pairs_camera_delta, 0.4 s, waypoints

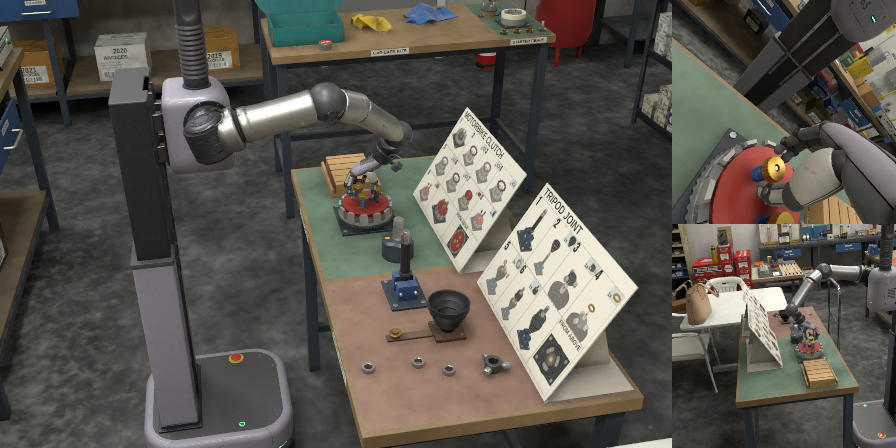R 71 -80 2117, 2 86 51, -100 -3 9, 36, tips 13 15 104, 20 63 105, 5 63 106, -8 34 56. Base. Camera 1123, -2 -86 -52

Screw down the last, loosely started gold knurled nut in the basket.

position x=+0 y=+0 z=+0 rotation rx=+0.0 ry=+0.2 rz=+0.1 grip=-17 thumb thumb_x=+0 thumb_y=+8 thumb_z=+0 index index_x=+0 index_y=-10 index_z=+0 middle middle_x=+0 middle_y=-10 middle_z=+0 ring ring_x=+0 ring_y=+0 ring_z=+0 | base forward=+0 left=+0 turn_left=+0.0
